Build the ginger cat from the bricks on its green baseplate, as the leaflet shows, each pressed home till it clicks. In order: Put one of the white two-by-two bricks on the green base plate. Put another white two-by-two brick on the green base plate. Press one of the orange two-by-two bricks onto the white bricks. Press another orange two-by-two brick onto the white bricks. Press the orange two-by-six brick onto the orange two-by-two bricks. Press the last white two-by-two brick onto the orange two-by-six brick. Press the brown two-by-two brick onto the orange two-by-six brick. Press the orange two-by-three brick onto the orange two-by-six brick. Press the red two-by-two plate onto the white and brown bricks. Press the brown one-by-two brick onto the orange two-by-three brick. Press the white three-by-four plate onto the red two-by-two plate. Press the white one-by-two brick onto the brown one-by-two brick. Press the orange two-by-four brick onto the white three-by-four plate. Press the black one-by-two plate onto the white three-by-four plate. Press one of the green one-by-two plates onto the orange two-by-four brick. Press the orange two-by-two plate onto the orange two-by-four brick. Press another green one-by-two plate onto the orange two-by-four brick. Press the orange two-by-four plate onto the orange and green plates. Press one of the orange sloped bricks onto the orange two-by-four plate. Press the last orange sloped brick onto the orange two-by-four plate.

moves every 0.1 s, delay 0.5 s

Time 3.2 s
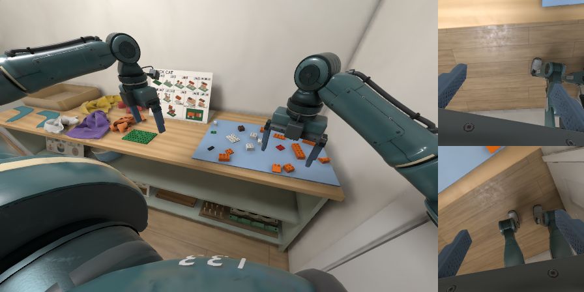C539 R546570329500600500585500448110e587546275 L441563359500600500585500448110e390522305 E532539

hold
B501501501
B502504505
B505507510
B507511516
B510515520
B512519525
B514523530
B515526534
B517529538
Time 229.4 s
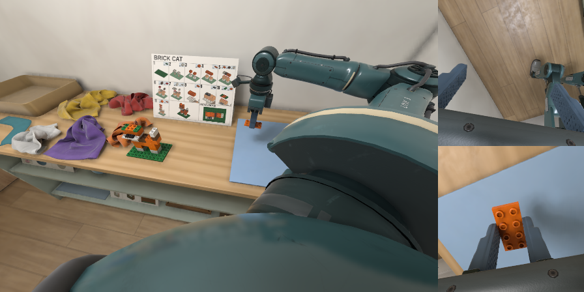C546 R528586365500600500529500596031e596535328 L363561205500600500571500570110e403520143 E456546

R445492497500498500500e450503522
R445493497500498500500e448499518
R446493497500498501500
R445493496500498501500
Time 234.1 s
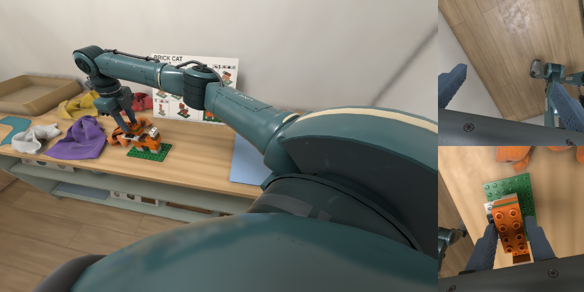C546 R417585358500600500519500598037e489538337 L363561205500600500571500570110e403520143 E456546

hold
R500500500500500500471
hold
hold
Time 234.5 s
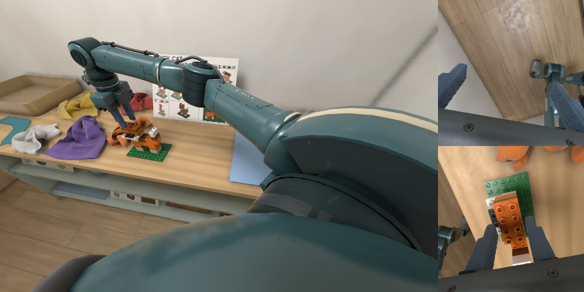C546 R417580358500600500519500598037e489536337 L363561205500600501571500570110e403520143 E456546

hold
hold
hold
R500502500
R500505500
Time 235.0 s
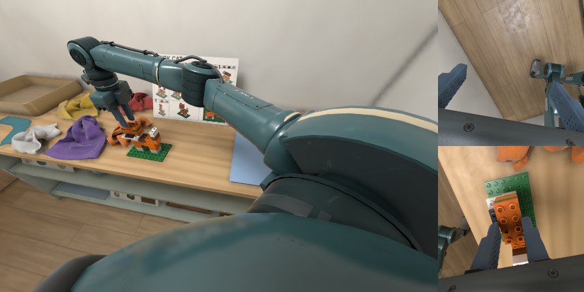C546 R417580358500600500519500598024e489536337 L363561205500600501571500570110e403520143 E456546

R501509500
R501511500
R501514500
R500518501
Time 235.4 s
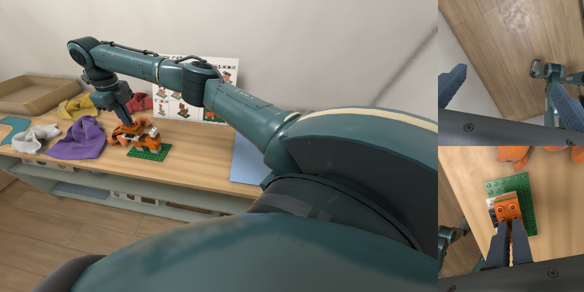C546 R417580358500600500519500598006e489536337 L363561205500600501571500570110e403520143 E456546

R500519501
hold
R501514501
R501505501
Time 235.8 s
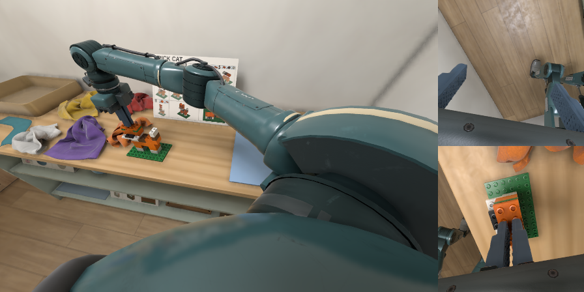C546 R417582358499600501519500598006e489537338 L363561205500600501571500570110e403520143 E456546

R501501501
hold
R500501500
R500501500
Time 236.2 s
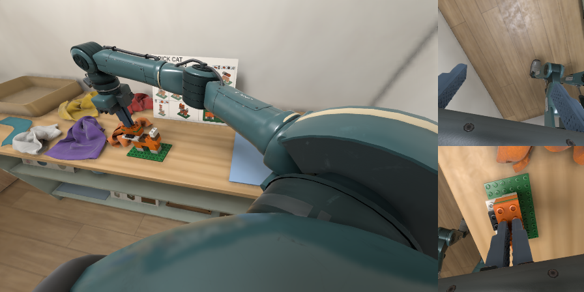C546 R417582358499600501519499598006e488538338 L363561205499600501571500570110e403520143 E456546

hold
R500498500
R500492500
R500487500
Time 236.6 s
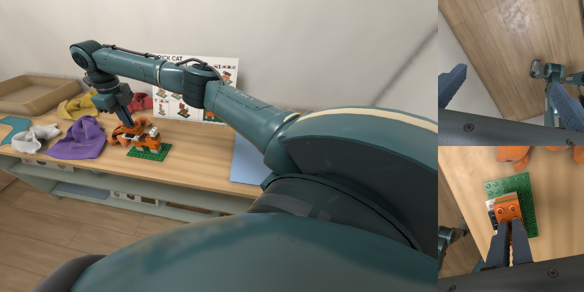C546 R417582358500600500519500598006e489537337 L363561205500600501571500570110e403520143 E456546

R500486500
R500490500
hold
hold
hold
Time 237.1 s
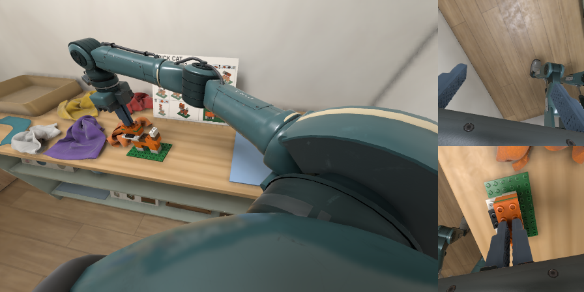C546 R417580358500600500519500598006e489537337 L363561205500600500571500570110e403520143 E456546

B502502495
B507507483
B513513466
B519518450
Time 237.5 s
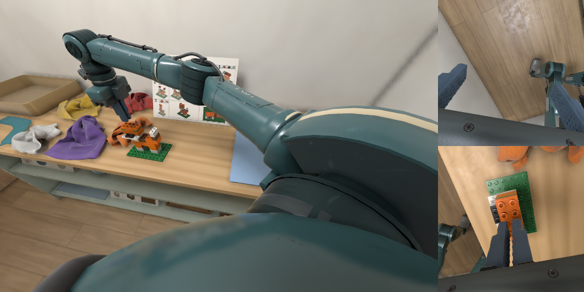C546 R417576358500600500519500598006e488535337 L363561205500600501571500570110e403520143 E456546

B524522439
B526524433
B526524434
B523521442
B518517454
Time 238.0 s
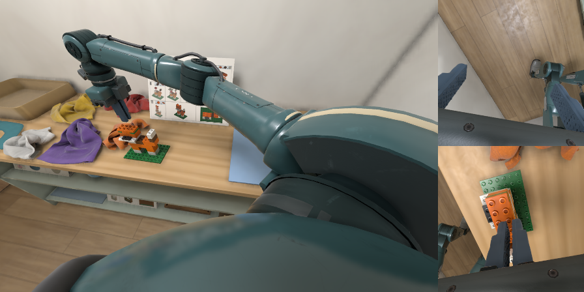C546 R417576358500600500519500598006e488535337 L363561205499600501571500570110e403520143 E456546

B511510471
B504504488
hold
hold
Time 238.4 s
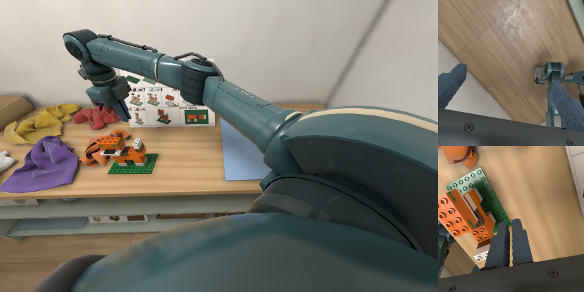C546 R417577358500600500519500598006e489535337 L363561205500600500571500570110e403520143 E456546

hold
hold
hold
R502500500500500500540
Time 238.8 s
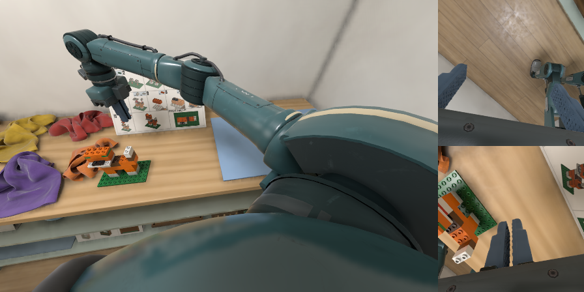C546 R417577358500600500519500598006e489535337 L363561205500600500571500570110e403520143 E456546

R509500499500502500500
R520500498500504500500
R535500497500507500500
R546500496499509500500
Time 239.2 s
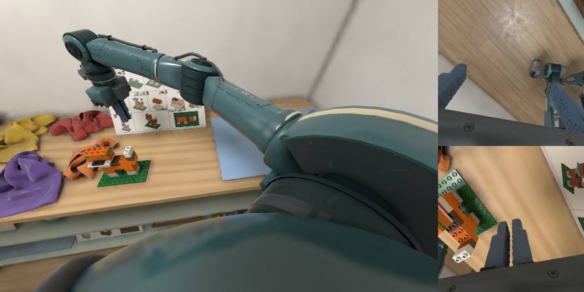C546 R417577358500600500519500598006e488535337 L363561205500600500571500570110e403520143 E456546

R551501495499510500500
R553501494500510500500e555503520
R555501494500510500500e556497516
R556502494499510500500e555499511
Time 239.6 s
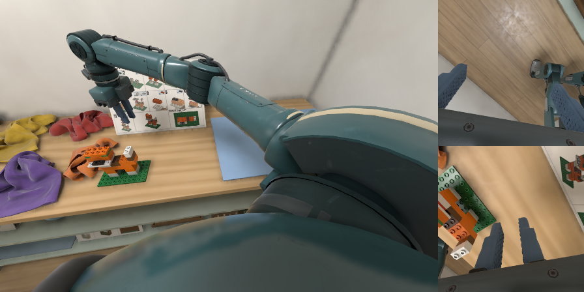C546 R421576357500600501521499598026e493536341 L363561205500600501571500570110e403520143 E456546

R556505494498511499500e555504506
R555507494499511499500e554503502
R555508495499511499500
R554508495499510500500
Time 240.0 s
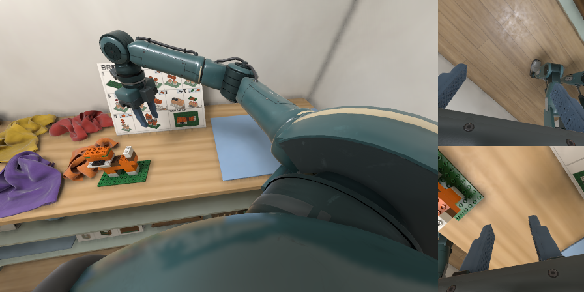C546 R442577356499600501535499594046e515540351 L363561205500600501571500570110e403520143 E456546

R554508495499510500500
R555509494499511499500
R554509494500511499500
R554509495500510500500
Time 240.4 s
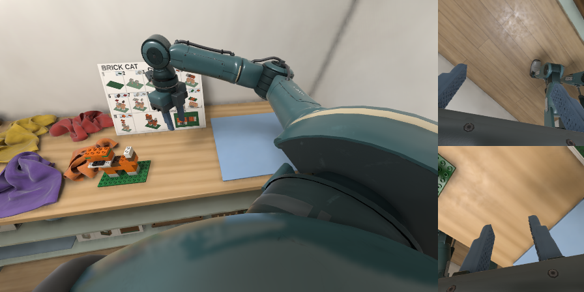C546 R465579353500600501549499587046e539541354 L363561205500600501571500570110e403520143 E456546

R555509495499510500500
R554508495499510500500
R554508495500510499500
R554508494500510499500
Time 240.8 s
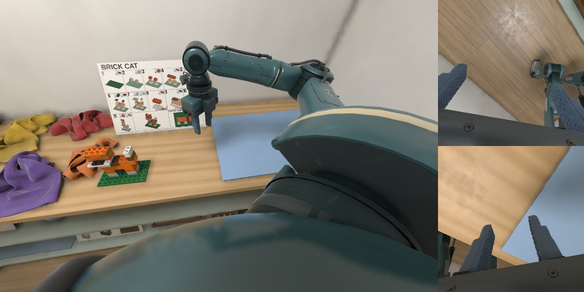C546 R488582351500600500561500579046e562541350 L363561205500600501571500570110e403520143 E456546

R553508494500510500500
R555509494500510500500
R555509494500510500500
R554509495499511499500
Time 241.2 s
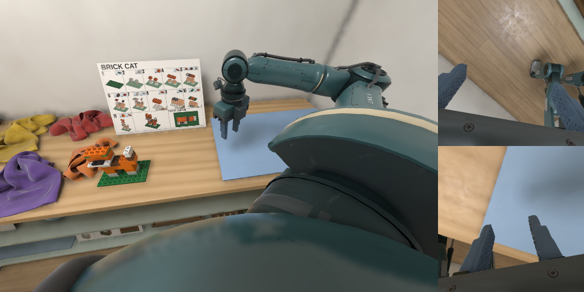C546 R511586349499600500573500569046e585538338 L363561205500600501571500570110e403520143 E456546

R554508495499511499500e519489449
R554508495500510500500e514492450
R555509494500510500500e510493452
R555509494500510499500e506493457
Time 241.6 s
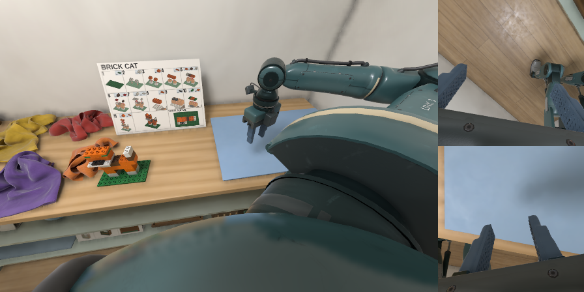C546 R534589347499600501582500557046e603531318 L363561205500600501571500570110e403520143 E456546

R554508495500510499500e503496463
R552509495500510500500e501496468
R549512494500510500500e500499474
R542514495500508499500e500502482
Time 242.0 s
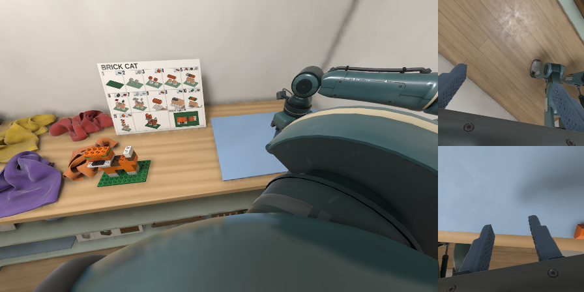C546 R557593345499600500590501544046e612526295 L363561205500600500571500570110e403520143 E456546

R529516497500505499500
R517516498500503499500
R507510499
hold
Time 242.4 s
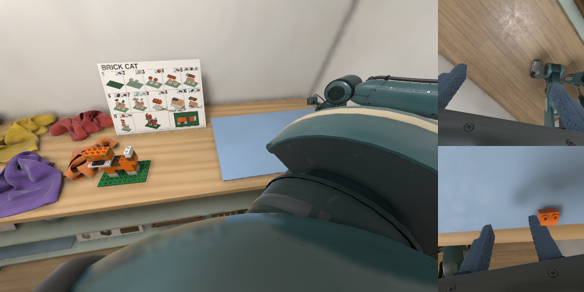C546 R580597343499600500595501530046e614524279 L363561205500600501571500570110e403520143 E456546

hold
hold
R500506501
R499512501
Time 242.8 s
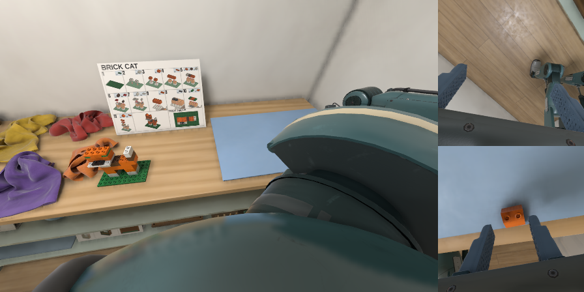C546 R593604342500600500598500522046e614525274 L363561205500600501571500570110e403520143 E456546

R499515501
R499513500
R500510500
R500508500
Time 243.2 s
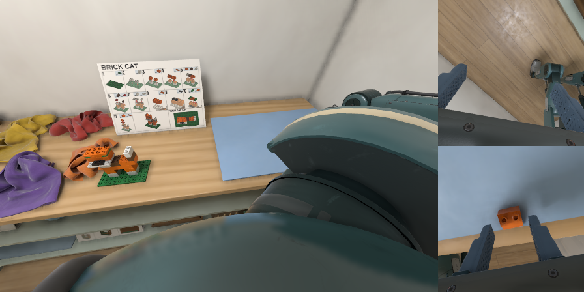C546 R594605342500600500598500521046e614525274 L363561205500600501571500570110e403520143 E456546

hold
hold
hold
R500500500500501500460
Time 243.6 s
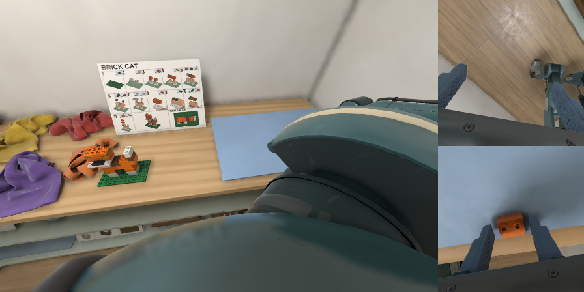C546 R593610342500600500598500521046e614527276 L363561205500600501571500570110e403520143 E456546

R500500500500501500460
R500500500500500500460
R500500500500500500464
hold
hold
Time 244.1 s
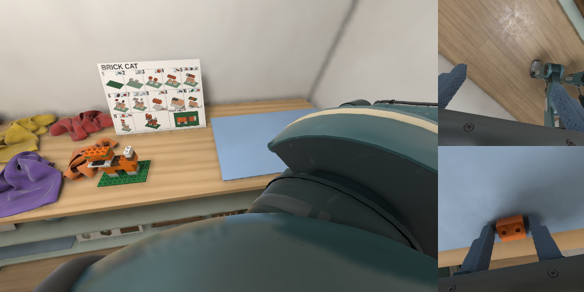C546 R593612342500600500598500521046e615527277 L363561205500600501571500570110e403520143 E456546

hold
hold
R500490500e500501495
R500481500
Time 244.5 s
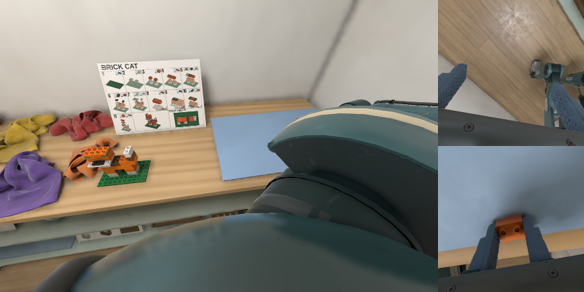C546 R593612342500600500598500520031e615527277 L363561205500600501571500570110e403520143 E456546

R500478500
R500480500
R500487500
hold
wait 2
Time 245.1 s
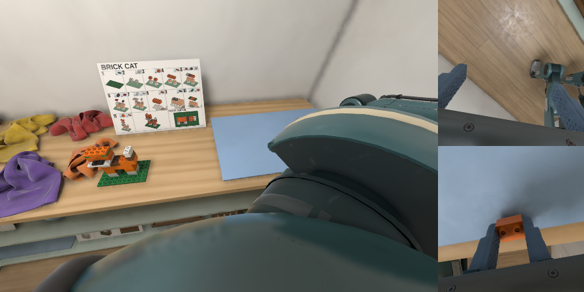C546 R593607342500600500598500520031e614527275 L363561205500600501571500570110e403520143 E456546

hold
R495492500500498500500
R487484499500497500500
R471482498500494500500
R456486497500490501500
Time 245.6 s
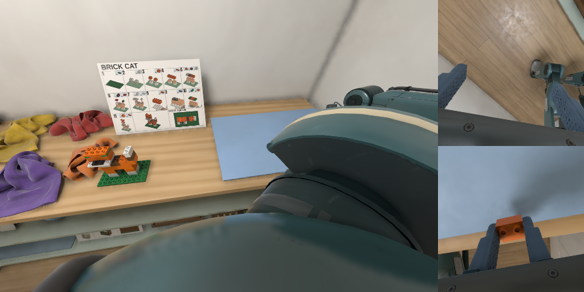C546 R593602342500600500598500521031e614525274 L363561205500600500571500570110e403520143 E456546

R447489497500488501500e501501518
R444491497500488500500e501504526
R444491497500488500500e499505534
R444492496500487501500e496505539
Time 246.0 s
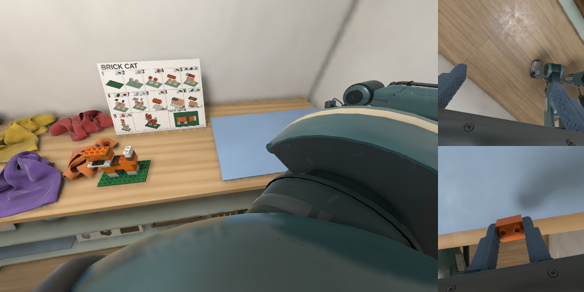C546 R590598342501600500597500524031e614524274 L363561205500600501571500570110e403520143 E456546

R444492496500487501500e493507545
R444492496500488501500e489510551
R443491496500488500500e482513559
R444491496500488500500e476516561
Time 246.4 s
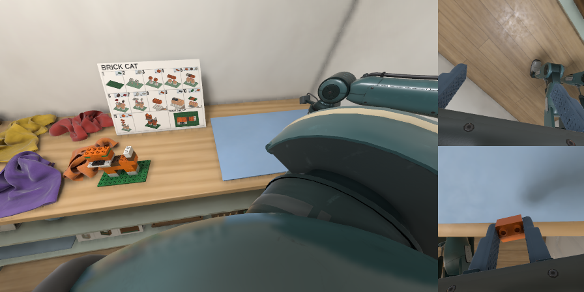C546 R567593340501600500592499540031e614523281 L363561205500600500571500570110e403520143 E456546

R444492496499488501500
R444492496499487501500
R444492496500487500500
R443492496500488500500
